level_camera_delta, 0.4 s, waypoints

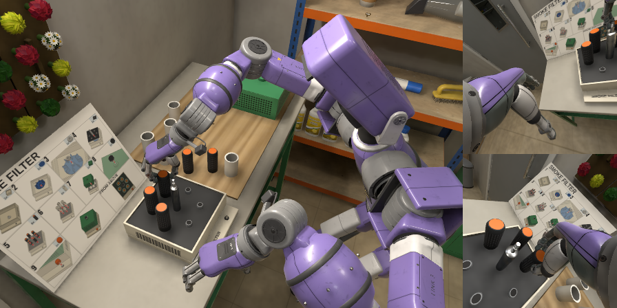R -166 732 617, -1 100 1, -99 -1 -16, 32, tips 15 22 124, 24 69 125, 6 68 125, -10 42 56. L -3 679 315, 0 100 0, 99 0 12, 96, tips 15 12 123, 21 -106 124, 4 -106 125, -13 -107 122. Base. Camera 882, 3 72 70, 100 -4 0

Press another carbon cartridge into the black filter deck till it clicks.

R509467526500492499523t500489500i500513500m500514500r500498506 L500500500 B500500500
